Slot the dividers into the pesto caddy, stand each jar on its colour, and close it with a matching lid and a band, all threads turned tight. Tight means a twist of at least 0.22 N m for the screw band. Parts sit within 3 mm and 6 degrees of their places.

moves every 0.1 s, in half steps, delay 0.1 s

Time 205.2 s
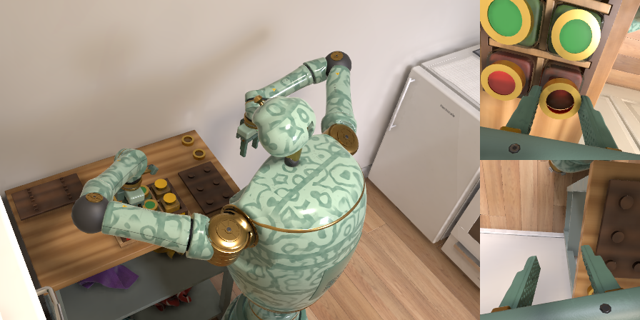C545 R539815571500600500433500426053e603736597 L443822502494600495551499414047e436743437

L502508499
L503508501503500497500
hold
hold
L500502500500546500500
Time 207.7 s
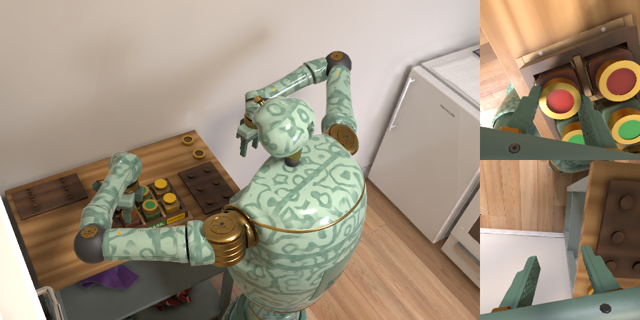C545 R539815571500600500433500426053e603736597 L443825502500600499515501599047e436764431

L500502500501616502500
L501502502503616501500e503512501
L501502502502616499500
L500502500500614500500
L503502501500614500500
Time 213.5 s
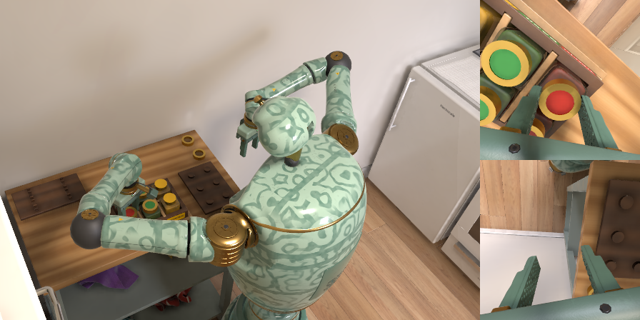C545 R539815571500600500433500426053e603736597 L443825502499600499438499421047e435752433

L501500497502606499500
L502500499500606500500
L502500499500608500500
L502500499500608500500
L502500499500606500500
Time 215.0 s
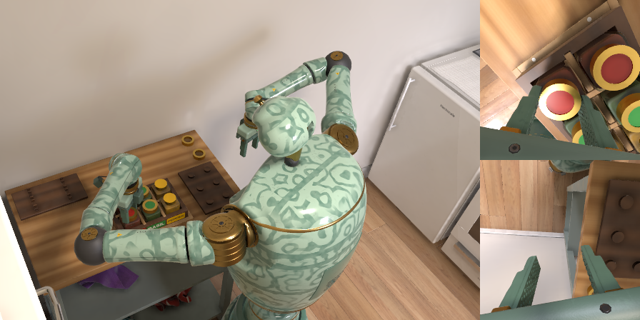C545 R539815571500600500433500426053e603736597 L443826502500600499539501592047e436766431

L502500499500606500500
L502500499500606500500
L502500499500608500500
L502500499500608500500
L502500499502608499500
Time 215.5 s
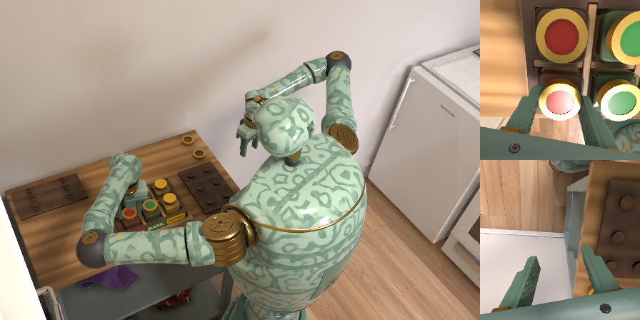C545 R539815571500600500433500426053e602736597 L443826502499600499597501522047e437769431

L502500499502602499500
L502500499500566500500
L503500501500528500500
hold
hold
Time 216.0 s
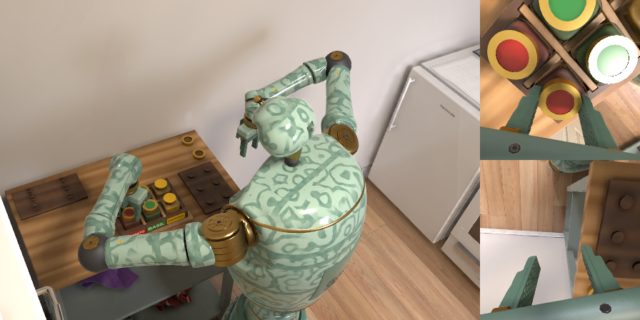C545 R539815571500600500433500426053e602736597 L443826502499600499590500457047e438772430

L502500499500492500500
L502500499500484500500
L502500499500486500500
L500500500500494500511
hold
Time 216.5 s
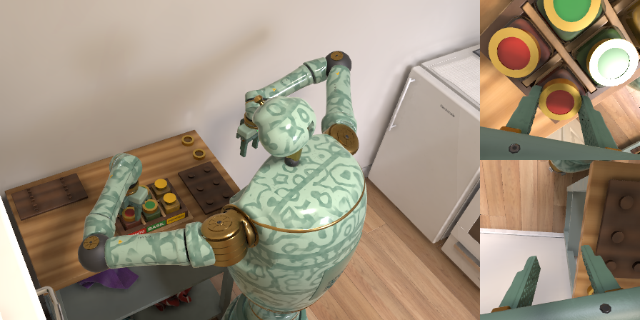C545 R539815571500600500433500426053e603736597 L443826502499600499593500463046e438772430

L500498500500498500500
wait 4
L500500500
hold
hold
L499500498
hold
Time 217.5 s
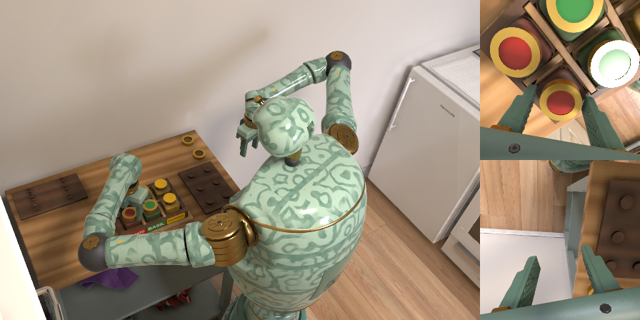C545 R539815571500600500433500426053e603736597 L443826502499600499593500464057e438772431

hold
R481502512501500502503 L502480499
R458506529503500503505 L500460500
R434510545503500503500 L491452495
R418514557504498505503 L478456490
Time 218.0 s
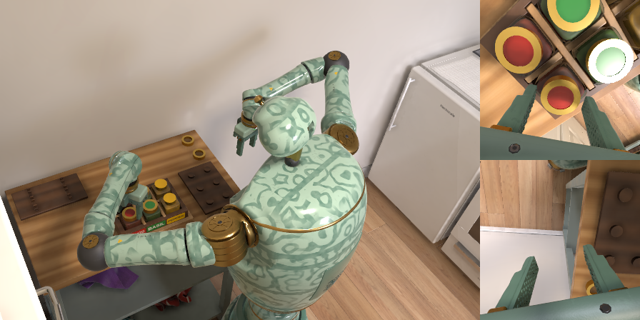C545 R535815574499600501433500426058e599736597 L443822502499600499593501464057e437770430

R407516561504498505500 L456466477
R404518565505500507500 L439478469
R404520565505500507500 L442490470502500499500
R405522564505500507500 L458496477
R405524564507500506500 L477498488
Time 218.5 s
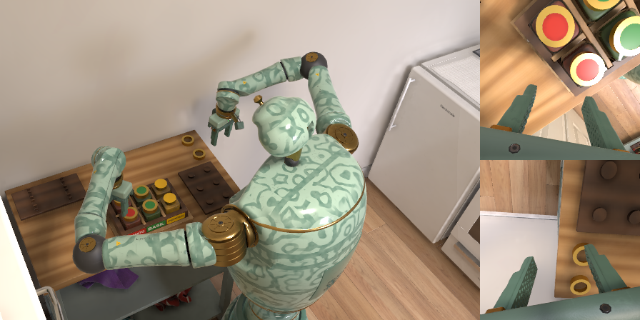C545 R512820589496600504433500426061e581739596 L432815496500600500593500464057e437766425

R407528563507498506500
R413536561505498507500
R421544555505500507500 L502500499
R447546538505500507500
R472540521
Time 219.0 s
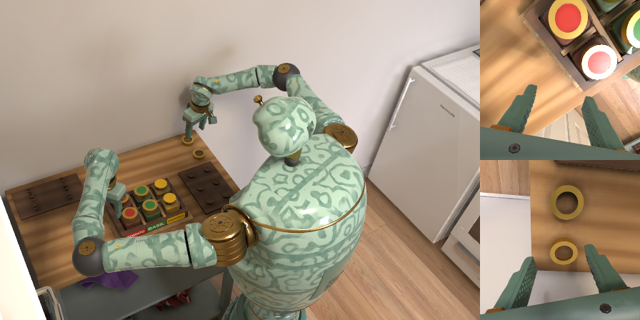C545 R489829605492599507434500425061e561749591 L429814495500600500593500464057e437765423

R491524508
hold
hold
hold
R499516503
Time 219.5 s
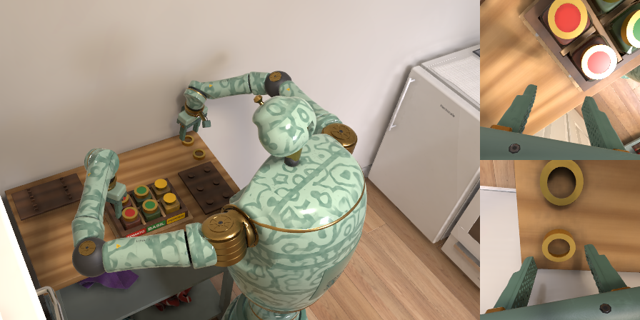C545 R485835608490599509434500425061e557754589 L429814495500600500593500464057e437766423

R498534505
R498542505
R497534503
R498524501
R498514501
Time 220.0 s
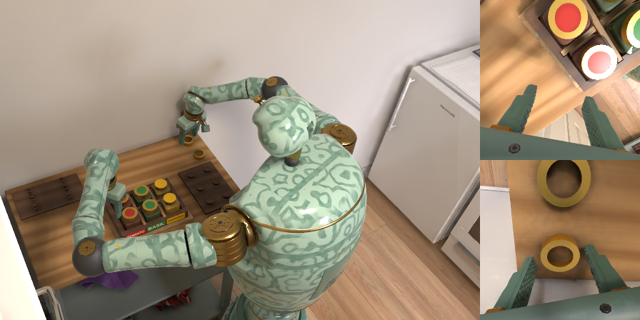C545 R485842609490599508434500425061e555759587 L429815495500600500593500464057e437766423

R499506503
R500502500
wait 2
R502498499500500500460
R502498499500500500460
R500498500500500500460
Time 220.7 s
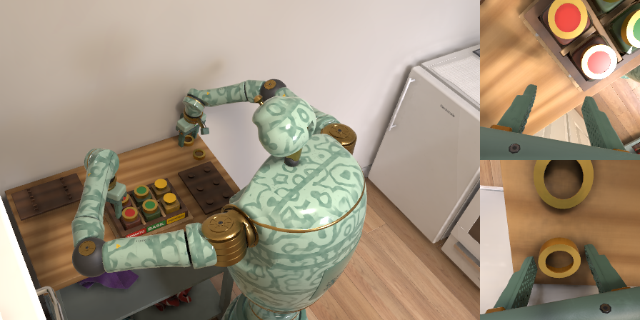C545 R484844609490599509434500425061e554761587 L429814495500600500593500464057e437766423

hold
R500500500500500500460
R502500499500500500490
R502500499500500500490
R502500499500500500490
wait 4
R504476498
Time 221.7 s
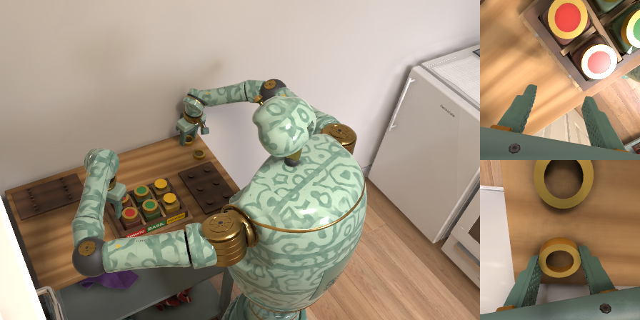C545 R484844609490599509434500425047e554761587 L429815494500600500593500464057e437766423

R507452495
R505430491
R504426483500498500500
R494428461500492500500
R485436435499484498500
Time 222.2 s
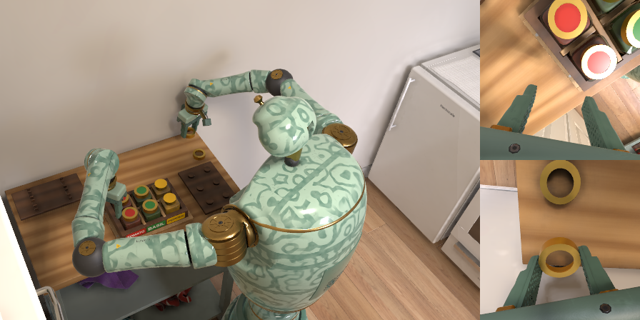C545 R485830607489599509435500424047e557752589 L429814495500600500593500464057e437766423

R478444412499480498500
R475452400499476498500
R473458396499474498500
R473462396500472500500
R473468394498472501500
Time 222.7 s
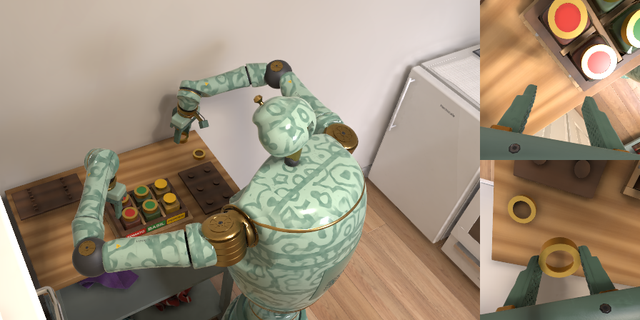C545 R479817583489599507451501413047e554742587 L429815494500600500593500464057e437766423

R472470392498472501500
R471474391500470500500
R471476391500470500500
R473482390500472500500
R474488392500476500500
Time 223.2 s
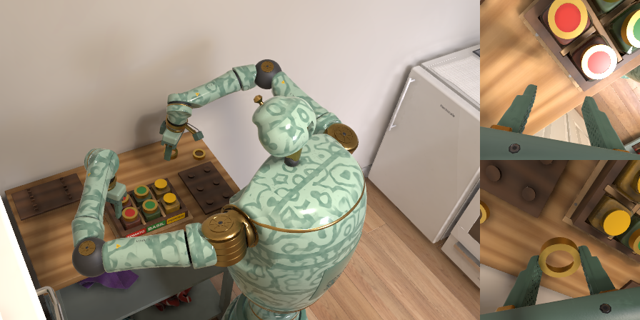C545 R471810555487599503476500403047e545736578 L429815494500600500593500464057e437766423

R475500404498478501500
R477514421498480501500
R486528452499486503500
R494534481501492502500
R499524498
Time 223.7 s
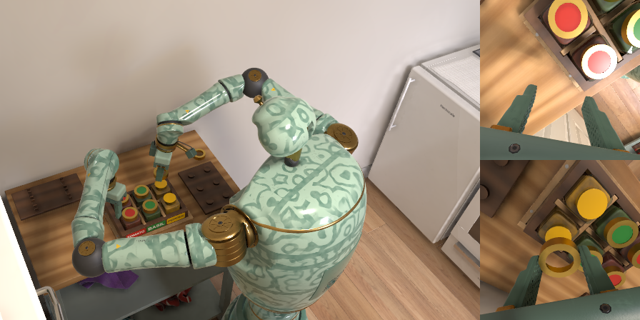C545 R465813536486599501492500400047e534738568 L429815494500600500593500464057e437766423

hold
hold
hold
R503512501500500506500
R503526501500500511500
R503530503501500513500
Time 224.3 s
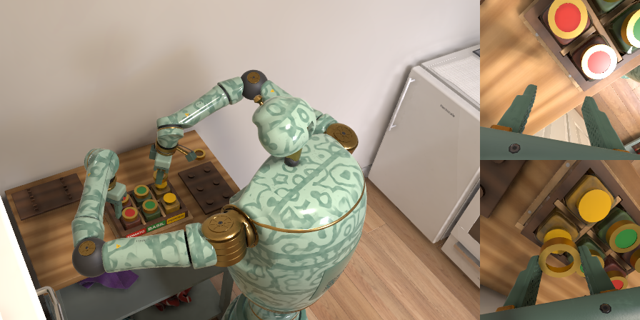C545 R465817536485599501493500400047e534740568 L429814494500600500593500464057e437765423

R503526501500500511500
R502520499500500506500
R500512500
R497506499
R496502500
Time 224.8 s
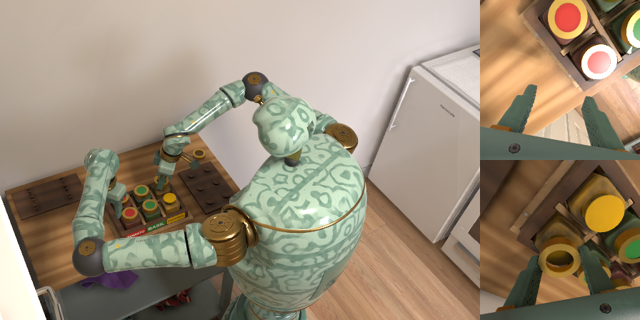C545 R466823536478597502493500400047e535744571 L429814494500600500593500464057e437766423

R498502501500500496500
R500504500501500491500
R500508500499500487500
R502508499499500487500
R502508499499500492500
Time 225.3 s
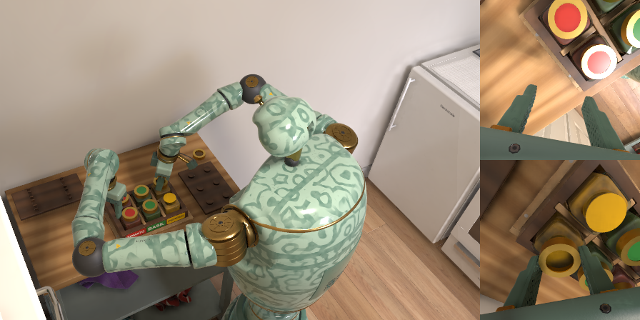C545 R465824536483599502493501400047e533745568 L429814494500600500593500464057e437766423

R502506499
R502504499
hold
hold
R502502499501544497500
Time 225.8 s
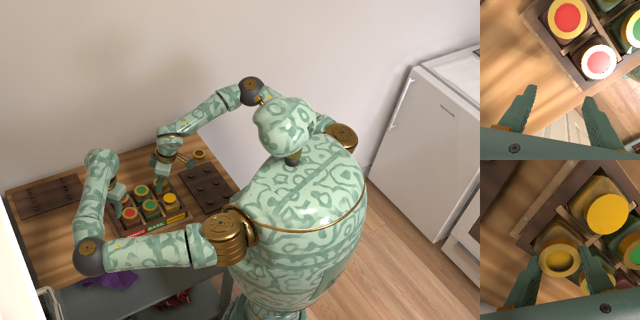C545 R465825536487599501493500400047e533746567 L429814495500600500593500464057e437766423

R503504501501588497500
R503504501502608499500
R503504501500610500500
R503504501500610500500
R502504499500610500500
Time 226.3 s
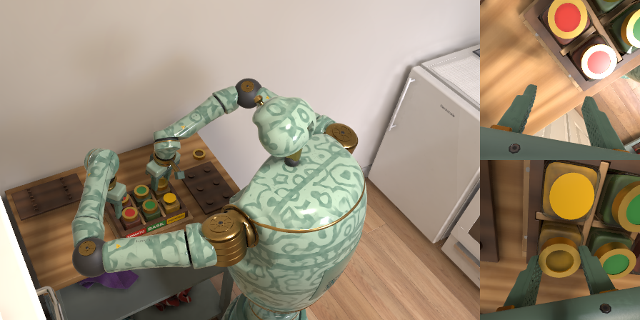C545 R465825536491599510432501427047e530746564 L429814494500600500593500464057e437766423

R504504498500610500500
R504504498500612500500
R504504500500612500500
R504504498500610500500
R502504499500610500500
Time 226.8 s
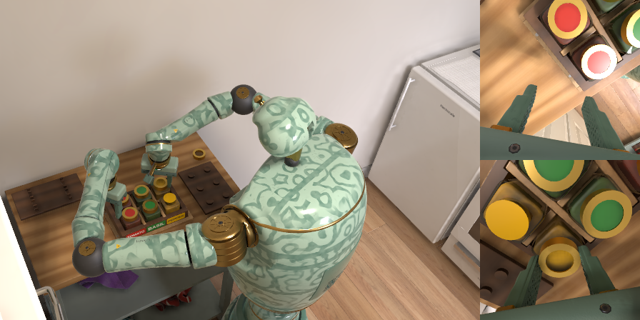C545 R466826537503599514401500516047e526748558 L429814494500600500593500464057e437766423

R502504499499610498500
R501504497498612501500
R501504497500612500500
R501504497500610500500
R501504497500610500500
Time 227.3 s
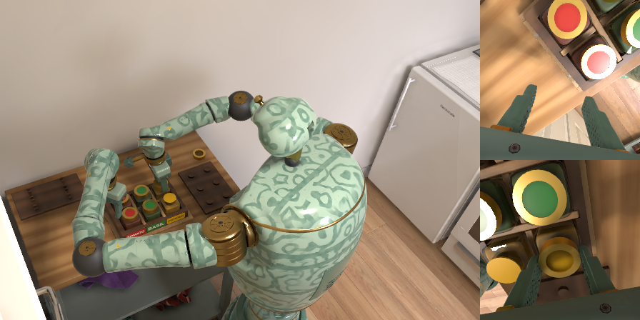C545 R466826536513599506459500591047e525752556 L429814495500600500593500464057e437766423

R499504498498610501500e510526519
R499504498498610501500
R499504498500612500500
R497504499500612500500
R497504499500610500500
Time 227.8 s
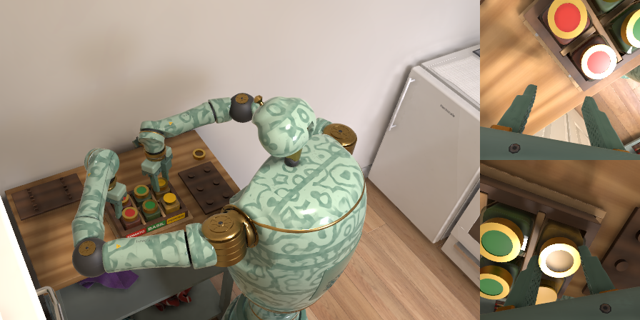C545 R466826535512599493553499585047e527757560 L429814494500600500593500464057e437766423

R498504501499610503500
R498504501499610503500
R498504501498612501500
R496504502500612500500
R497504503500612500500e519530518
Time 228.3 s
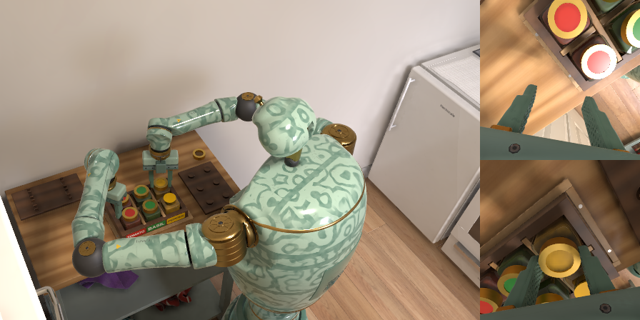C545 R466826535501599487600499503047e532761567 L429814494500600500593500464057e437766423

R499504503500610500500
R500502504500610500500
R500504504500610500500
R500504504501604502500
R500502504501568502500
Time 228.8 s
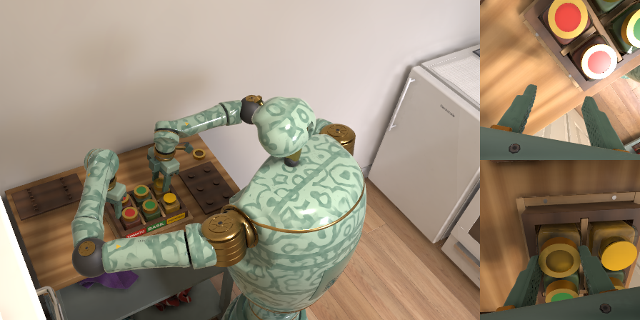C545 R465826535490599493558500419047e536767570 L429814494500600500593500464057e437766423

hold
R501502502501506502500
hold
hold
R501502502500500500511
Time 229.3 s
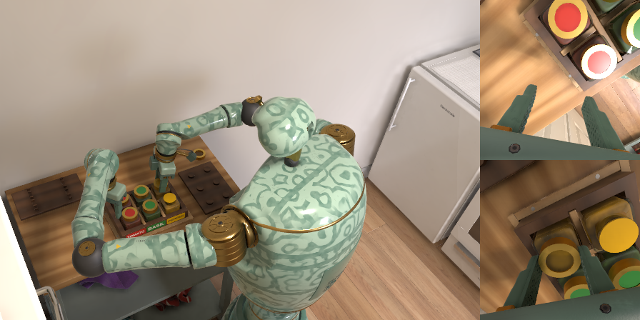C545 R465826535488599496531500405046e536768570 L429814494500600500593500464057e437766423

hold
hold
hold
R502500499502494499500
R503500501508458488500
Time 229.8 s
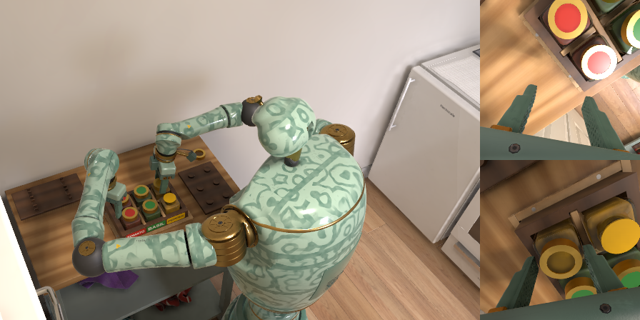C545 R465827536488599496531500405057e537769570 L429814495500600500593500464057e437766423

R504500500514420477500
R503498501513398484500
R502496499506394493500
R503498501502394499500
R502498499500394500500
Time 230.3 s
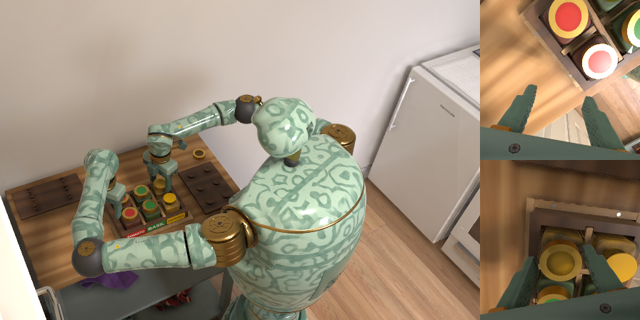C545 R466827536501600500584499445057e531761565 L429815494500600500593500464057e437766423

R499498498500392500500
R500500500501394502500
R500500500501394502500
R503498501500394500500
R502498499500394500500
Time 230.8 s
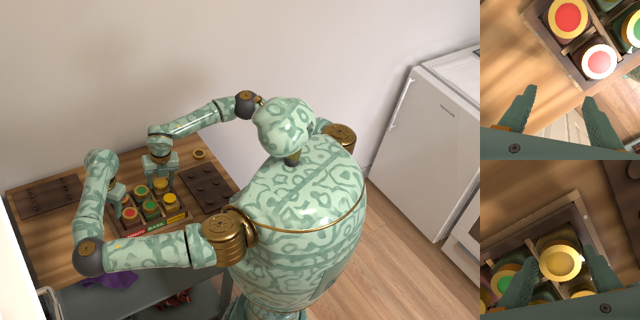C545 R466827536501600501593499537057e530757565 L429814494500600500593500464057e437766423

R499498498500394500500
R500500500500394500500
R500498500500394500500
R502498499500394500500
R501498497500392500500
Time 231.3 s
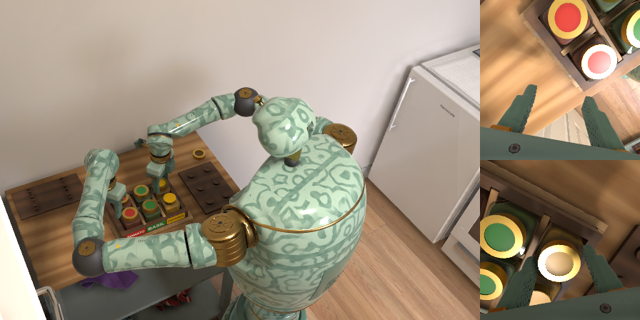C545 R466827536501600501524499597057e530753564 L429815494500600500593500464057e437766423

R502500499500392500500
R500500500498394501500
R500500500500394500500
R502498499500394500500
R502498499500394500500
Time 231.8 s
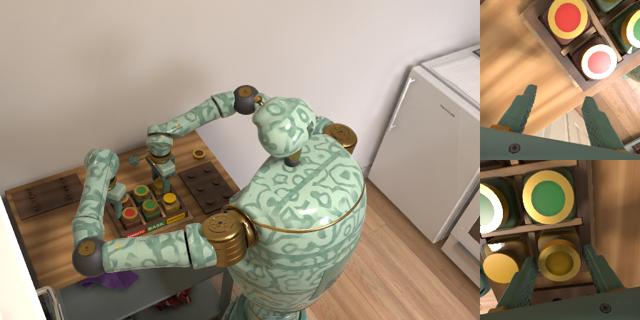C545 R466827536501600500434500575057e529751563 L429814495500600500593500464057e437766423

R502498499500394500500
R500500500500394500500
R500500500500400500500
R500500500500436500500
R502498499500476500460
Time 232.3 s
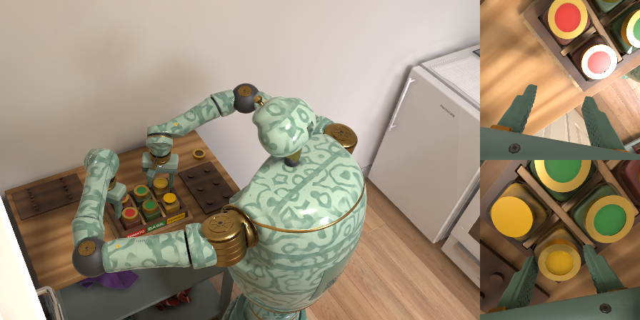C545 R466827536501600501400501491057e529749562 L429815494500600500593500464057e437766423

R502498499500496500460
R502498499500500500460
R502498499500500500490
R502498499500500500490
R500498500500500500490
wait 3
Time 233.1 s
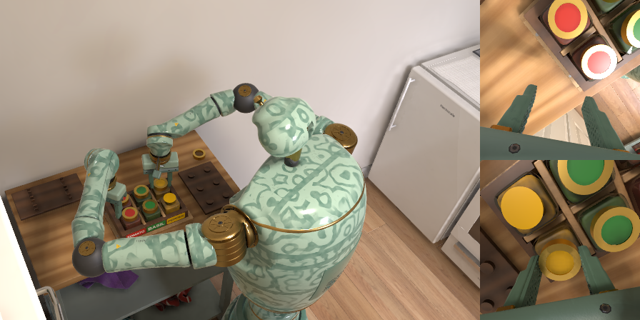C545 R466827536501600501402501479046e529749562 L429814494500600500593500464057e437766423

hold
R502498499500546500500
R502498499500592500500
R500500500500612500500e502514504
R500500500500614500500
R500500500500614500500
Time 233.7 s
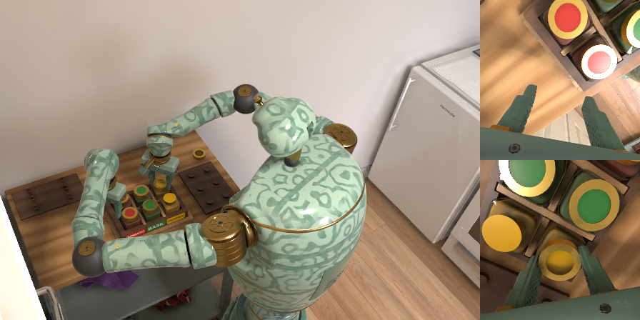C545 R466827536501600501408501540046e529750563 L429814494500600500593500464057e437766423

R500500500500614500500
R500500500500614500500
R500500500500614500500
R500500500500614500500
R500500500501614502500
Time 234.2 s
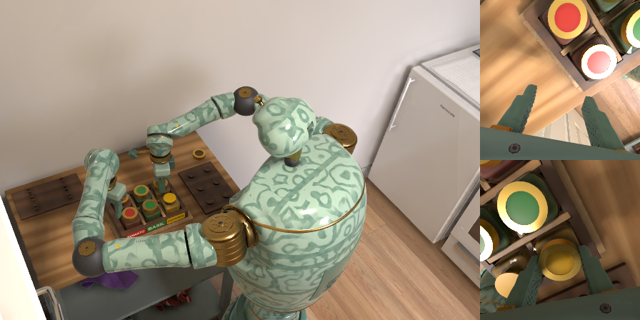C545 R466827536501600501486500599046e529752563 L429814494500600500593500464057e437766423

R500500500501614502500
R500500500500614500500e504520505
R501500502500614500500
R501500502500614500500
R501500502500614500500
